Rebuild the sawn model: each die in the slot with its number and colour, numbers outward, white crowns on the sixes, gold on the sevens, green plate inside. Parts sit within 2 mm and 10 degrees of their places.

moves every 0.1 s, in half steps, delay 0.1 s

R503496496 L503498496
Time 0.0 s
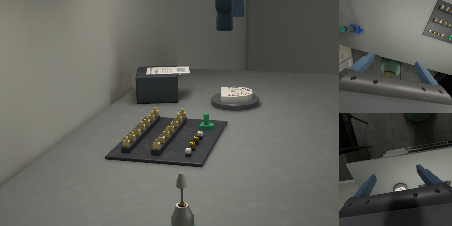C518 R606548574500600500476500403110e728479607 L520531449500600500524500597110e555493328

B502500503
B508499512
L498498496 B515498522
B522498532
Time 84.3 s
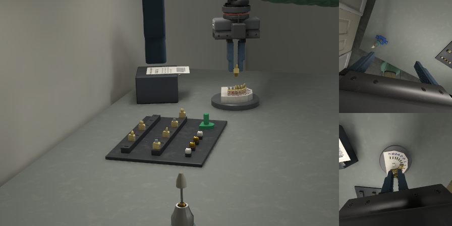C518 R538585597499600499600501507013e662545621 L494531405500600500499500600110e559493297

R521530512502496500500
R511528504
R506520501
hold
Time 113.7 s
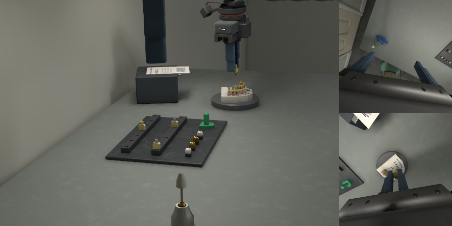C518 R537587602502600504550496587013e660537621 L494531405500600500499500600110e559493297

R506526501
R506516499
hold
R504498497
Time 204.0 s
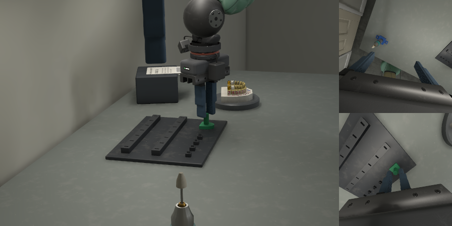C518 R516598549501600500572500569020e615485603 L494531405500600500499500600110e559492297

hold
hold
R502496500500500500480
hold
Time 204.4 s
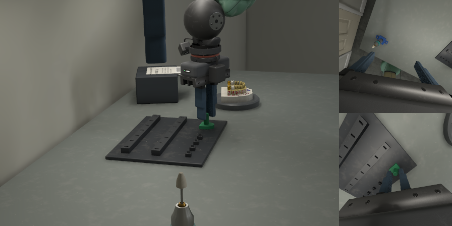C518 R516600549501600500572500569020e615485603 L494531405500600500499500600110e559492297

hold
hold
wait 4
R504492499
R504490499
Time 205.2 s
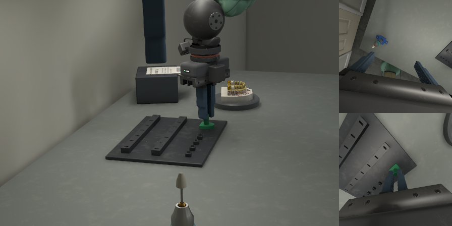C518 R516600549501600500572500569011e615485603 L494531405500600500499500600110e559492297

R504486497
R502482498
R502472500
R502460502
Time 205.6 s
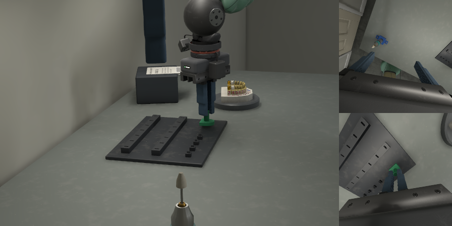C518 R516597549501600500572500569011e616485603 L494531405500600500499500600110e559492297

R508440511500496502500
R516428527500492502500
R526438558500492500500
R538458584500490500500
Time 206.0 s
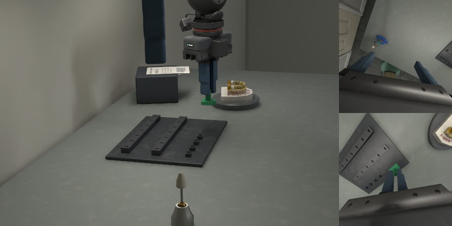C518 R518585553499600500570501572011e623484606 L494531405500600500499500600110e559492297

R543478597500490500500
R544492601502490500500
R544496601502490500500e562584532
R545498599502490500500
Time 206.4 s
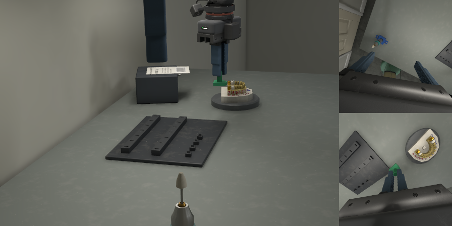C518 R526581574499600499564501577011e642498615 L495531405500600500499500600110e559492297

R543500591502492500500
R539504580502492500500
R531510559
R523516544502496498500
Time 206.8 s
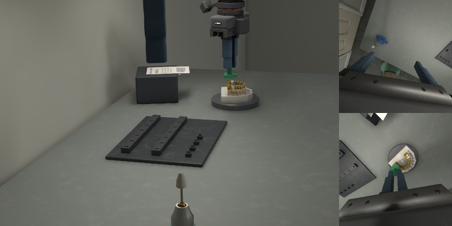C518 R534582593499600499559501581011e657527621 L495531405500600500499500600110e559493297

R515516523
R509512506
R506504499500500502500
hold
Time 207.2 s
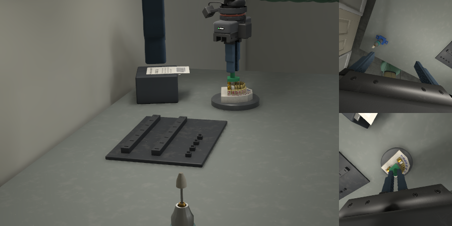C518 R536586597500600500558500581011e660539621 L494531405500600500499500600110e559493297

hold
hold
hold
R505500497
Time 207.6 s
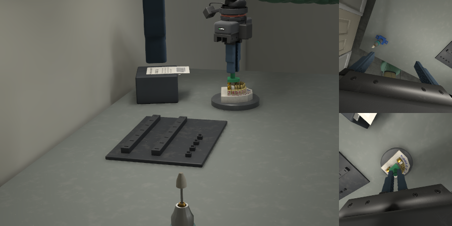C518 R536586597499600499558501581011e661541621 L494531405500600500499500600110e559493297

R505504497498498500500
R505508497
R506508499
R506508499
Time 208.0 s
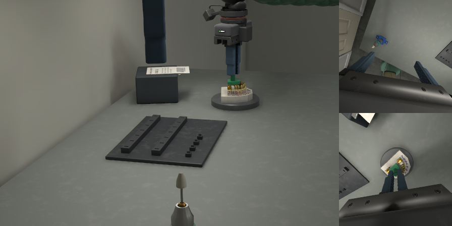C518 R536588597499600498558502582011e661542621 L494531405500600500499500600110e559493297

R506506499
R505506497
R504506497
R504506497
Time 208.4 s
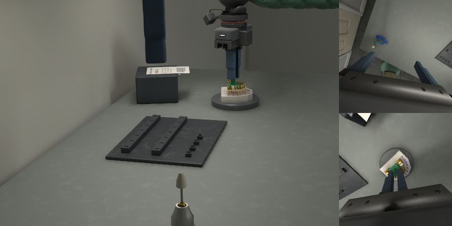C518 R536591597499600498558502582011e661543621 L494531405500600500499500600110e559493297

R506506499
R506508499
R505506497
R505502497
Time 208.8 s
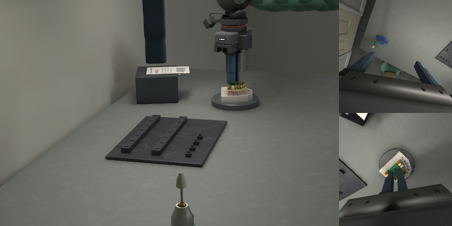C518 R536593597499600498558502582011e661543621 L494531405500600500499500600110e559493297

hold
hold
R506496499
hold
hold
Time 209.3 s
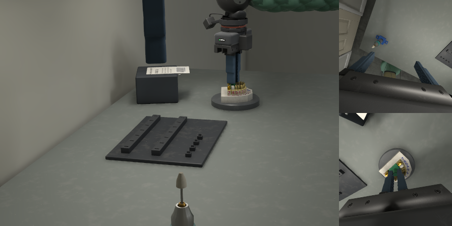C518 R536593597499600499558502582011e661543621 L494531405500600500499500600110e559493297

hold
R505496497500500500510
R505496497500500500505
hold
hold
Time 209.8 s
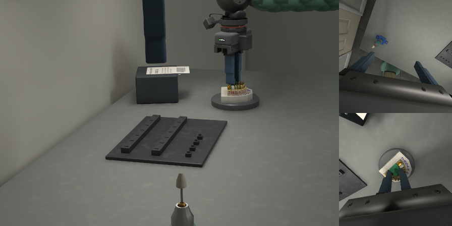C518 R536593597499600498558502582021e661543621 L494531405500600500499500600110e559493297

R505492497
R505486497
R505472497500500502524
R505448497
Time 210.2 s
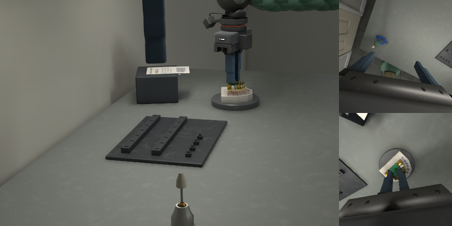C518 R536592597499600498558502582016e661543621 L494531405500600500499500600110e559493297

R504430497500500500534
R504422497
R504426497
R505436497
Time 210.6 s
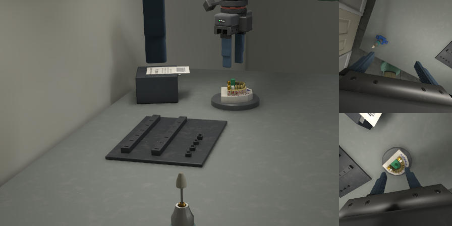C518 R536580597499600499558502581050e660541621 L494531405500600500499500600110e559493297

R506452499
R504468499
R504480499
hold
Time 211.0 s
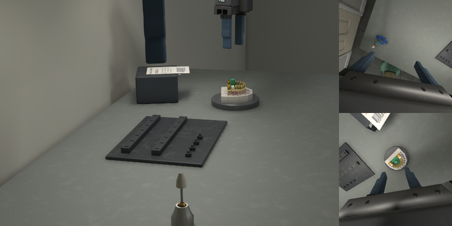C518 R536569597499600498558502581050e659537621 L494531405500600500499500600110e559493297

hold
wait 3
R505496497
hold
R505496497
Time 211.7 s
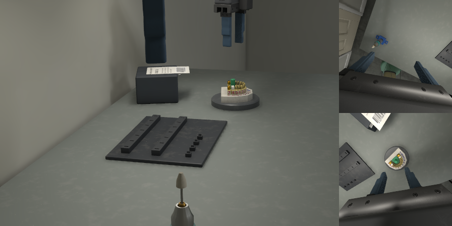C518 R536568597499600498558502581050e659536621 L494531405500600500499500600110e559493297

hold
hold
hold
hold
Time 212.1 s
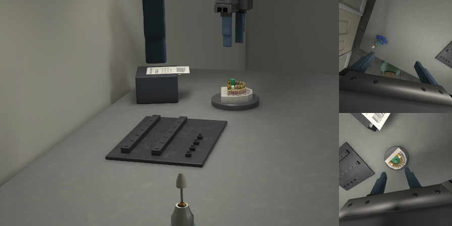C518 R536568597499600498558502581050e659537621 L494531405500600500499500600110e559493297

hold
hold
hold
hold
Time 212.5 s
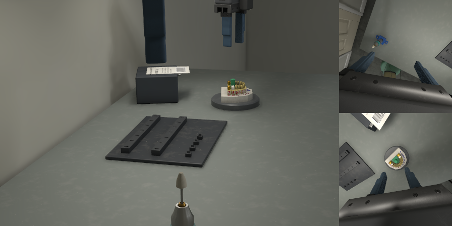C518 R536568597499600498558502581050e659537621 L494531405500600500499500600110e559493297

done
